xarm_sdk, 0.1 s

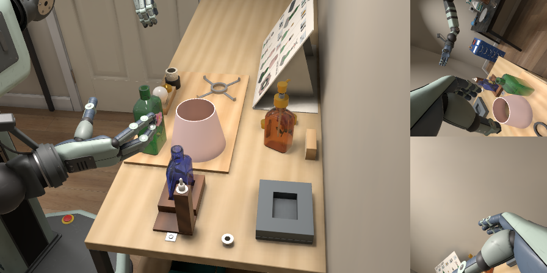R 567 -138 1164, -4 98 17, 99 6 -14, 81, tips 13 -10 103, 18 89 104, 3 90 105, -11 90 102. L 372 291 1109, 25 3 -97, -23 97 -3, 61, tips 13 -5 106, 18 -78 107, 3 -80 106, -10 -82 102. Base. Camera 914 -559 1545, -34 69 -64, 92 40 -5
right.set_servo_cartesian([567.1, -137.5, 1163.8, -38.6, -77.1, -48.6])
right.set_gripper_position(850)
right.move_thumb(12.5, -10.3, 103.3)
right.move_index(17.8, 89.0, 104.3)
right.move_middle(3.3, 89.6, 105.3)
right.move_ring(-10.6, 89.9, 102.2)
left.set_servo_cartesian([371.6, 291.1, 1109.1, -178.1, 14.5, -166.3])
left.set_gripper_position(644)
left.move_thumb(12.9, -5.3, 106.3)
left.move_index(17.7, -78.4, 106.6)
left.move_middle(3.5, -79.6, 105.6)
left.move_ring(-10.4, -82.2, 102.1)
base.move(0.0, 0.0, 0.0)

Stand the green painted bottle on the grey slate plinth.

right.set_servo_cartesian([567.2, -137.3, 1163.7, -38.5, -77.1, -48.7])
left.set_servo_cartesian([377.1, 271.4, 1090.7, -180.6, 14.7, -186.0])
left.set_gripper_position(753)
left.move_thumb(12.9, 2.7, 104.5)
left.move_index(17.7, -81.6, 106.3)
left.move_middle(3.5, -81.5, 105.5)
left.move_ring(-10.5, -81.8, 102.2)
